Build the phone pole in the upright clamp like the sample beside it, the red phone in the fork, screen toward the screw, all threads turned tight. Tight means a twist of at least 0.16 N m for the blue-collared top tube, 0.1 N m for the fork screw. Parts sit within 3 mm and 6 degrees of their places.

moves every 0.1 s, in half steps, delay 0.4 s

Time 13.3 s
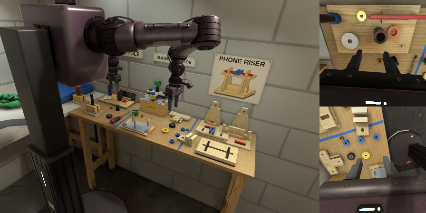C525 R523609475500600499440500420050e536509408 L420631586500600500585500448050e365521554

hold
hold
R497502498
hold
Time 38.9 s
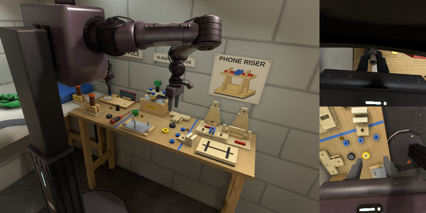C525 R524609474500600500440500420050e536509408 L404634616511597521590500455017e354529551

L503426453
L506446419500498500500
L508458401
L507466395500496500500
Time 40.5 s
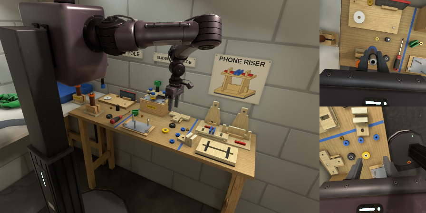C525 R524609474500600500440500420050e536508409 L408596554509597523592501461017e330514543

hold
hold
B498499505
B495498519
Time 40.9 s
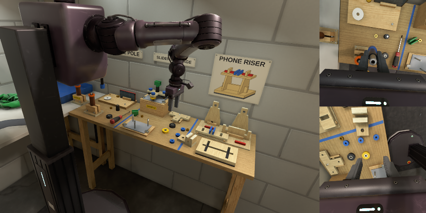C525 R524609474500600500440500420050e536508409 L408595553509597522592501461017e331513544

B491496535
B489495544
B490496539
B494498524
hold
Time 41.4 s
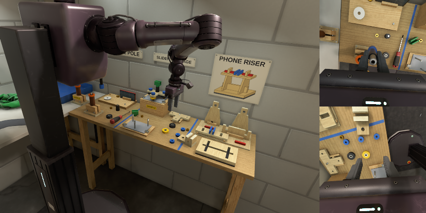C525 R522609477500600500443500418050e537508414 L404595552508597523593501464017e324513537

L505504503
hold
hold
hold
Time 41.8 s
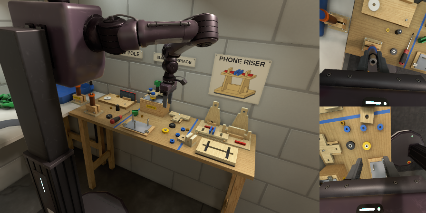C525 R515609484501600500452500413050e537508422 L390595546506597524597500474017e315513527

hold
hold
hold
hold
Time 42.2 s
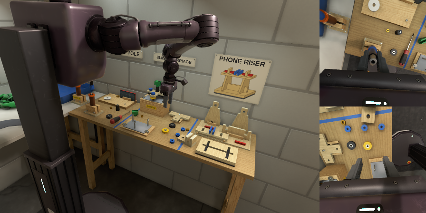C525 R517609485500600500451500413050e537508421 L392595548506597523596501473017e316513528

hold
L501502498500504500500
L504502498500510500500
hold
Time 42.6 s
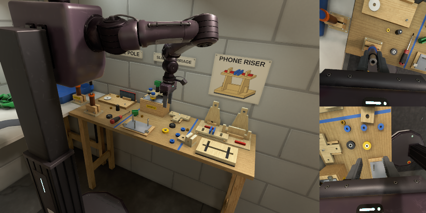C525 R516609484500600500451500413050e537508421 L391595547506597523596500473017e316513528

hold
hold
hold
hold
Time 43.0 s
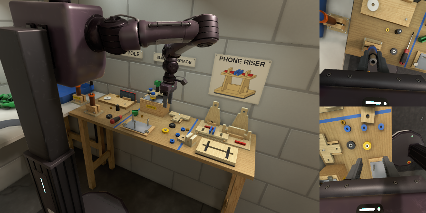C525 R516609484500600500451500413050e537508421 L392595547507597523595501470017e316514528

L497502500
hold
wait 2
L494510484501500498500
L491518471502500497500
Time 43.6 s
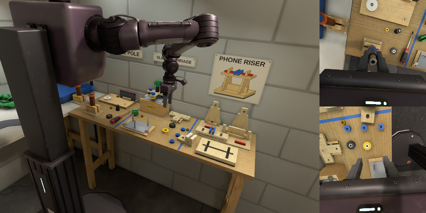C525 R516609484500600500451500413050e537508421 L392596548507597523595501469017e316514528

L493518478
L497516490
L500516497
L500516500
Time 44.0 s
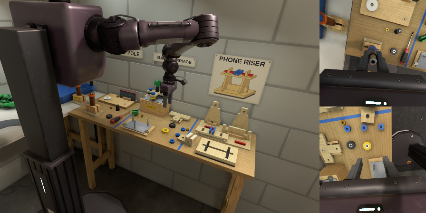C525 R516609484500600500451500413050e537508421 L391597546508597523595500469017e314515526

L501514498
L500514497
L498510496
hold
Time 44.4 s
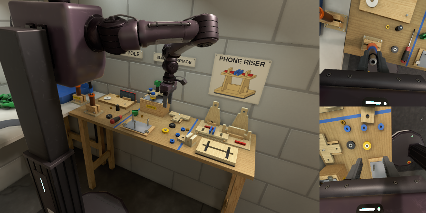C525 R516609484500600500451500413050e537508421 L391600544508597524595500469017e314516526

hold
L498502496500542500500
L499502494500584500500
L497502493500600500500
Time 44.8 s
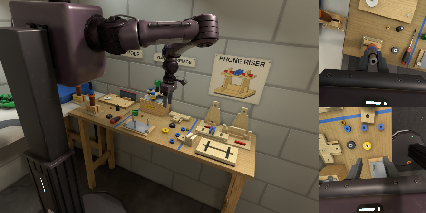C525 R516609484500600500451500413050e537508421 L391602544508597524595500469018e314516526

L496502495500604500500
L496502495500608500500
L496502495499612502500e503492507
L496502495499616502500
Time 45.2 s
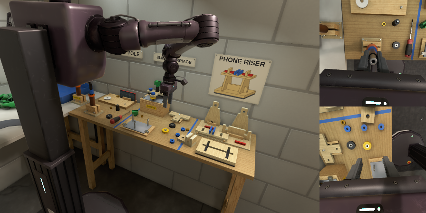C525 R516609484500600500451500413050e537508421 L391602544517597519575500434017e307517520

L496502495500618500500
L496502495502618501500e542486541
L495502497502618501500
L495502497502618501500
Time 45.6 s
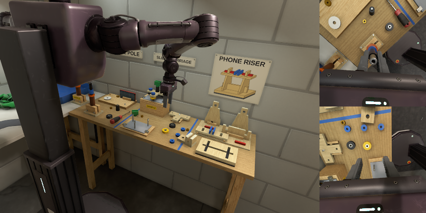C525 R516609484500600500451500413050e537508421 L392602544526597500502499400017e307516520

L495502497502618501500e566476549
L497502498500618500500e574460547
L497502498500616500500
L497502498503616500500e576456531
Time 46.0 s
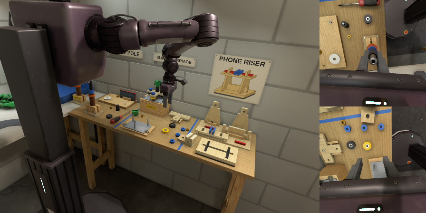C525 R516609484500600500451500413050e537508421 L391602543516597480423499436017e317514529

L497502498501616498500e572454523
L498502499501618498500
L498502499501618498500e554470511
L498502499501616498500
